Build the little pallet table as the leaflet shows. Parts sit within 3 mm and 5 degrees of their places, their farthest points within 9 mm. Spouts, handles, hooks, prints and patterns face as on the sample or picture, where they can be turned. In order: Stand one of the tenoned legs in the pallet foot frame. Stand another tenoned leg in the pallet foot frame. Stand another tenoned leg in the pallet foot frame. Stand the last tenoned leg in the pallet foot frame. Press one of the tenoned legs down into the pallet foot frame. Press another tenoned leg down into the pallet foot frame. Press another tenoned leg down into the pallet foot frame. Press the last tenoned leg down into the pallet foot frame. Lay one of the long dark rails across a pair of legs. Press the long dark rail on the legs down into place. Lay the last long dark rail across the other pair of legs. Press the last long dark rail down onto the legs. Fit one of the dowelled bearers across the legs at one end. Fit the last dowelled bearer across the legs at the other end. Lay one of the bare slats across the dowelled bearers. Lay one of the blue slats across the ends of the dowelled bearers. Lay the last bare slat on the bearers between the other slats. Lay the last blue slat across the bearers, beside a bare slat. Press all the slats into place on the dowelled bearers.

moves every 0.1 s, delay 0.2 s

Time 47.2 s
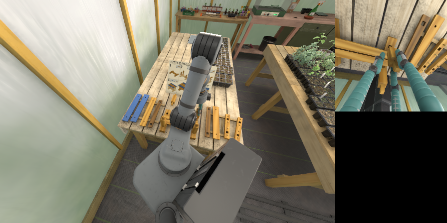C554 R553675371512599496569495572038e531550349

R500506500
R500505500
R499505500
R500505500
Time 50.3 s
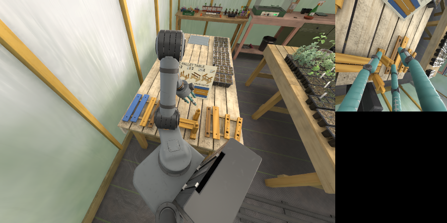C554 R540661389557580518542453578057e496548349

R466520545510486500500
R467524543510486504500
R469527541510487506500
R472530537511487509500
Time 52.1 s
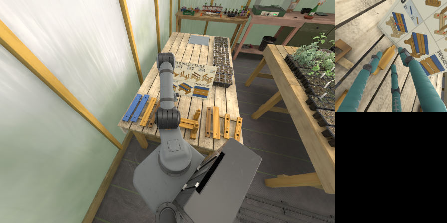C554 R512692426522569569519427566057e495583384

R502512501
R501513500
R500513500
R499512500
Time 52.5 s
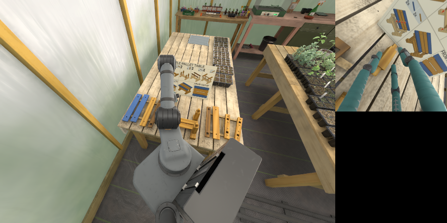C554 R513697426522569569520427566057e496588386

R500511500
R500509500500500500472
R500506500
R500504500
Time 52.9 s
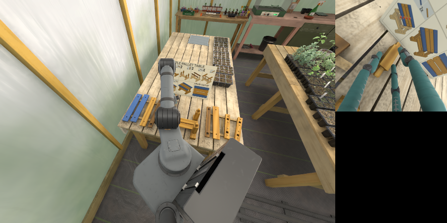C554 R512702427522569569520427566057e496593388

hold
hold
hold
hold
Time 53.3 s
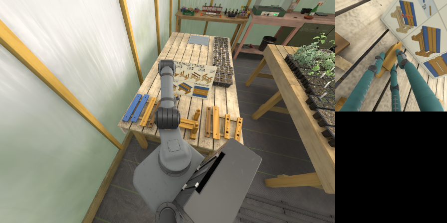C554 R512703426522569569520427566039e496594388

hold
R500492500
R500484500500501501500
R500476499498503504500
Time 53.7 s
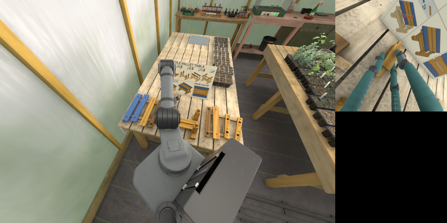C554 R512702427522569569520427566038e496593387

R500470498496506507500
R500470497494509510500
R499473496492510512500
R498475495492511513500
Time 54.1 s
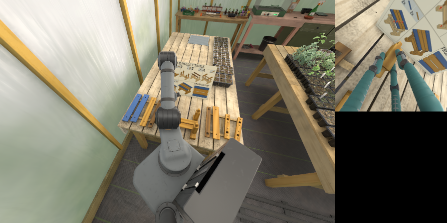C554 R512692426521573565530432567038e497581383

R499476493492511513500
R498478491493511513500
R498480490493511512500
R498482489492511512500
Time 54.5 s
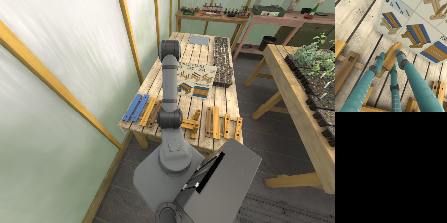C554 R512680423515584552555450566038e500561368

R497483487492512512500
R497486486493512512500
R495488485493511512500
R496491483492511512500
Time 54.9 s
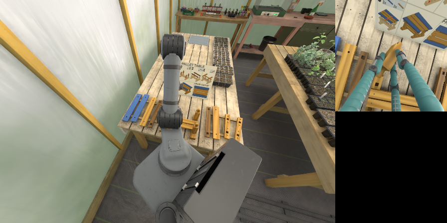C554 R510673418508591541572466561038e502554361

R496493481492512512500
R496496480493512512500
R496498480493512513500
R496500481493511513500
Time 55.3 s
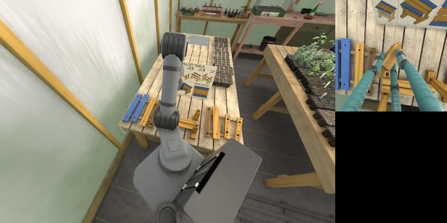C554 R508669410496595530587489548038e504551354

R495502481493511513500
R495504480493511513500
R495505481494510514500
R495505482494510514500
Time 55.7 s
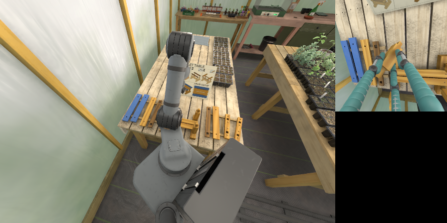C554 R506669403483596523594508534038e508550353

R496506482494510514500
R496507483494510514500
R496508484493510515500
R496508485493510515500
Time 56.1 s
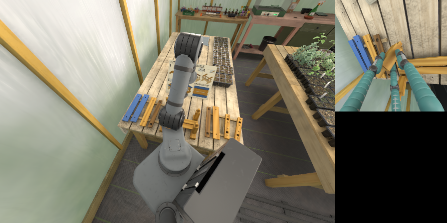C554 R504672394465592518593533515038e518552354

R496508486494510514500
R496508487494509514500
R496509488493509514500
R498508491493509514500
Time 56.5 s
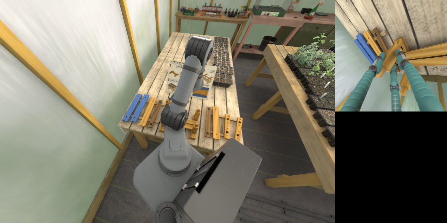C554 R502676388448584517585553498038e530558359

R498507493494509512500
R499505496496507509500
R499503498497505506500
hold
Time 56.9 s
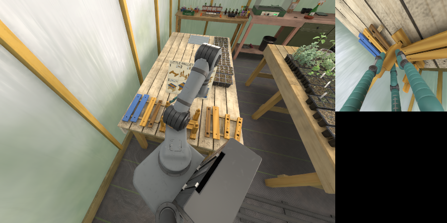C554 R501679385436575517573567483038e541566362

R500501500
hold
hold
hold
hold
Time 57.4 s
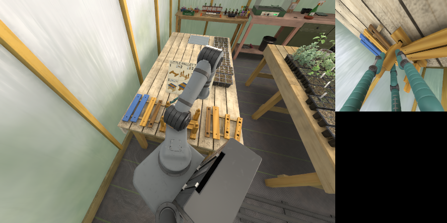C554 R501679385434573517571568480038e542567363

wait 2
R497502500
R495504500500500501500
R496505500
R500505500
R501506500
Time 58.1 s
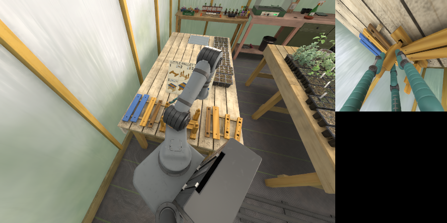C554 R499681385434573517570569481038e542568364

R500506500
R500505500
R500504500
R500503500
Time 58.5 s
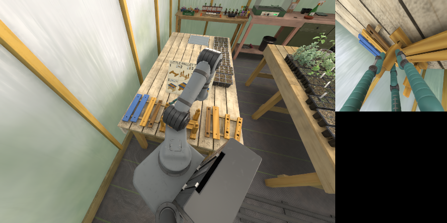C554 R499683385434573518570569481038e543571365

R500503500
R500503500499500499500
hold
hold
R500502500499500499519
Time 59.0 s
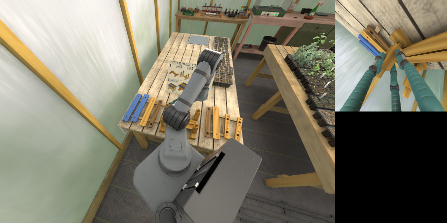C554 R499683385433572518570569480038e543571365

R500501500
hold
hold
hold
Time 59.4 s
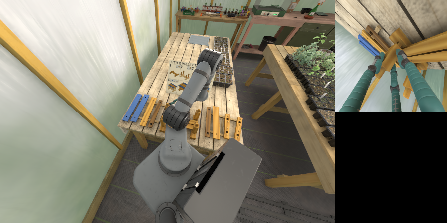C554 R500683385434573517570568480049e543571365

hold
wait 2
R500493500
R500485500
R500472499500498497500
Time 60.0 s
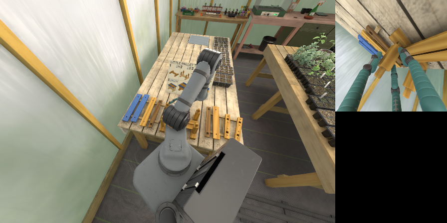C554 R499683385434573517570568480057e542570365

R500462499500496494500
R500458500500493490500
R499459499500491487500
R499461500500490486500
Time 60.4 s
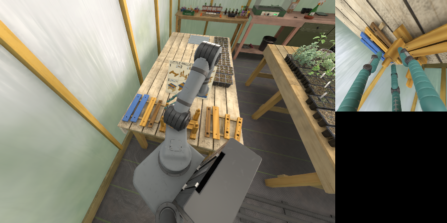C554 R500670385438577515575563482057e531555355

R499464500500490485460
R498468500499490485460
R496474501499490485460
R495487502499490485460
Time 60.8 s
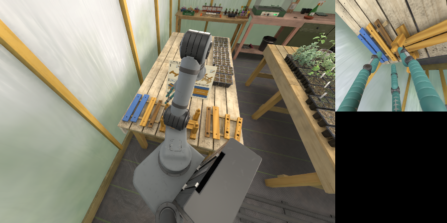C554 R500654385455589508589545494055e514544340

R494500502499490485460
R494511502500490485464
R495518502500491485500
R497521501500491486500
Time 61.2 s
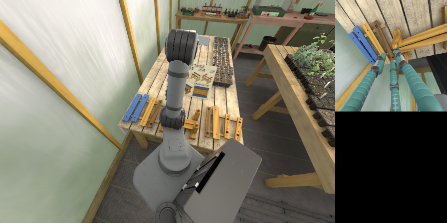C554 R498650385476597501597524508022e504543337

R498519501500491487500
R499513501500494490500
R500507501501496494500
R501503500501498497500
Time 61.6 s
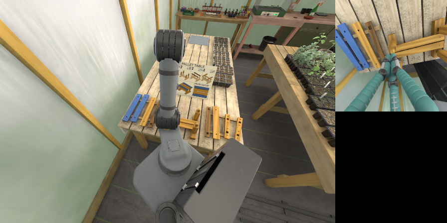C554 R496657385494600499598506520002e498545341

hold
hold
hold
hold
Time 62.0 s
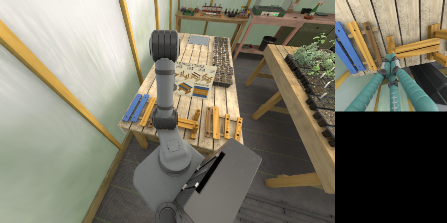C554 R496659386500600500597500523002e495545342

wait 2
R500505499
R500510499
R499512499
R499512500
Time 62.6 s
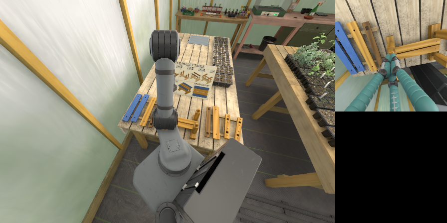C554 R496661385500600499597500523002e495546344

R500513500
R500513500
R500515500
R500519500
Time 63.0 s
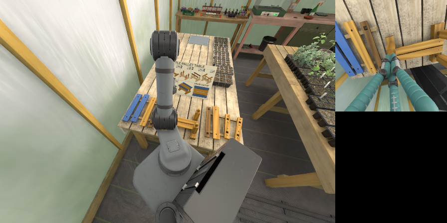C554 R496666386500600500597500523002e495547347

R500521501
R501520501
R501515500
hold
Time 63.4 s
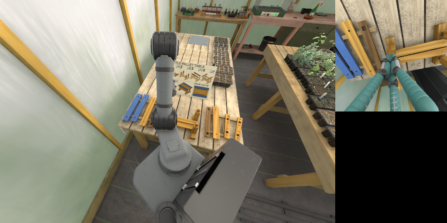C554 R496671387500600500597500523002e495549352

R501515501498500499500
hold
hold
R502502501
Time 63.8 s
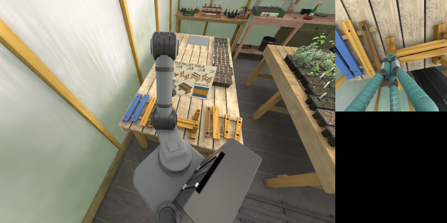C554 R496671387500600500597500523002e494549353

R502491501
R501484500499502500500
R499481494500505500500
R496479485500509500500
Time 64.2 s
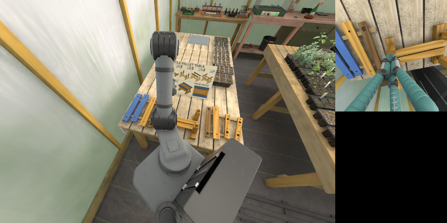C554 R496667385500600499598500522002e494548348

R493477476500513500500
R491481465500516500500e485488458
R489489455499517500500e478491457
R487499452499517499500e475494461
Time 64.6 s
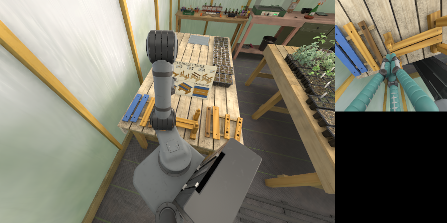C554 R494659376500600500600500504002e491543333

R488506455499517499500e476497468
R491511466499515499500e481500482
R495513478499512499500e485502495
R498513490e491504505
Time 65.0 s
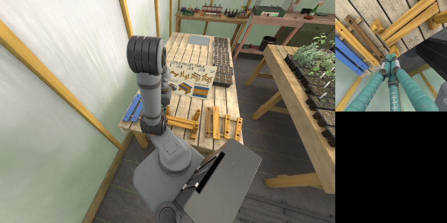C554 R489660358500600501598500479002e482541320

R499511497499502500500e496504508
R500511500e499505510
R500513501e499506510
R500515500
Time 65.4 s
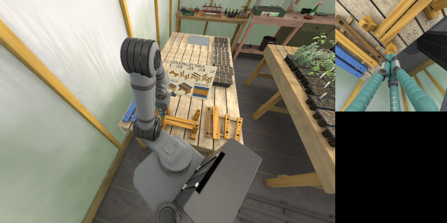C554 R488665355500600499596500474002e479543323

R499518500
R499520501e501511514
R500520501e500513511
R500514499
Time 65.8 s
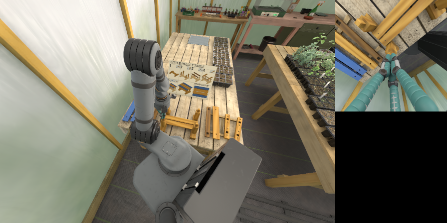C554 R488671355500600499596500474002e479546327

R500514500
hold
hold
R500502500
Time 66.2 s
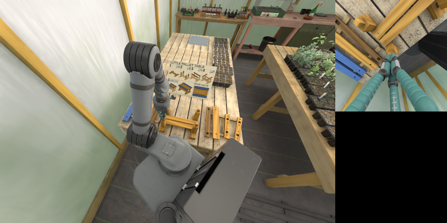C554 R488671356500600500596500474002e478547327

R500490500e494500485
R502483500e494498482
R506480497e497494484
R519481495
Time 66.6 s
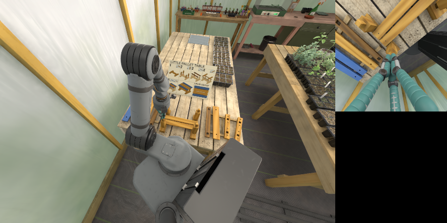C554 R488667355500600499596500474002e477546321

R533481493
R543484489
R547488487
R549493487
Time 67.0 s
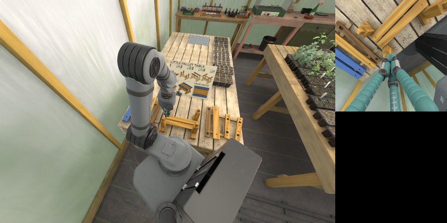C554 R501659352499600500597501474002e480543316

R551497487
R551500487
R551502487
R550504487499500498500
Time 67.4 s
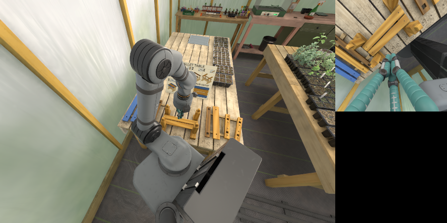C554 R522657346499600500596501474002e489543318

R548506487
R540510489
R531512492
R517512496
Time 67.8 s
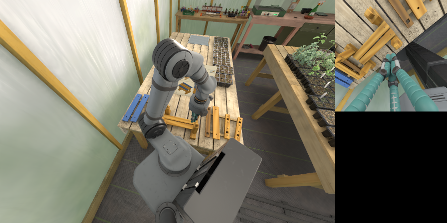C554 R542660341499600499596500474002e503546322

R505511498
R500511500
R499513500
R500514500
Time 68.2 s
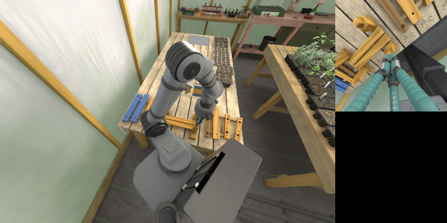C554 R547665339500600499596499474002e509548324

R501517500
R501519500
R500519500
R500513500
